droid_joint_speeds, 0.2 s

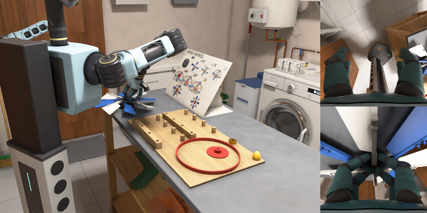R joints 110 26 -123 102 -63 45 69, 446 -9 53, -2 36 -93, -99 14 8, 15, tips 19 -14 130, 19 17 131, -19 10 130, -19 -9 131. L joints 150 93 -125 119 -80 113 -26, 349 402 216, 0 0 -100, 57 -82 0, 112, tips 19 66 131, 19 -66 131, -19 -66 131, -19 66 131. Torso joints 688. Base. Camera -609 -862 553, 78 50 -37, 54 -84 0

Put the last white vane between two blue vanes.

[-0.01, 0.00, 0.00, -0.01, 0.00, 0.00, -0.01, 0.70, 0.003, -0.008, 0.005, 0.000, 0.002, 0.000, 0.000, 0.014, 0.004, 0.000, -0.010, 0.000, 0.00, -0.01, 0.00, 0.00, 0.00, -0.01, 0.00, 0.00, 0.000, 0.000, 0.000, 0.000, 0.000, 0.000, 0.000, 0.000, 0.000, 0.000, 0.000, 0.000, 0.000, 0.000, 0.000, 0.00]
